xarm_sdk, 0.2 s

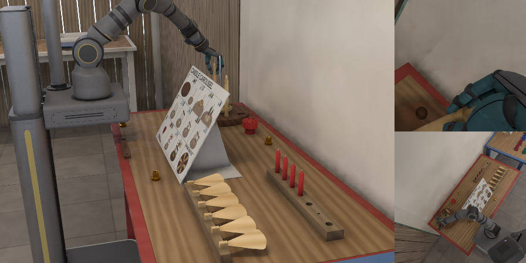R 572 217 184, 1 1 -100, 100 -1 1, 8, tips 13 29 104, 20 49 105, 6 51 105. Base. Camera 36 -1609 594, 23 91 -34, 97 -25 -2
arm.set_servo_cartesian([572.5, 217.0, 183.7, 179.3, -0.8, 89.2])
arm.set_gripper_position(86)
arm.move_thumb(12.7, 29.1, 104.5)
arm.move_index(19.9, 49.1, 105.1)
arm.move_middle(5.7, 50.6, 105.1)
base.move(0.0, 0.0, 0.0)

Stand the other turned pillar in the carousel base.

arm.set_servo_cartesian([571.7, 215.9, 180.2, 179.3, -0.8, 89.2])
arm.set_gripper_position(0)
arm.move_thumb(14.6, 40.9, 100.5)
arm.move_index(18.3, 42.1, 102.5)
arm.move_middle(5.3, 44.7, 102.3)
base.move(0.0, 0.2, 0.0)
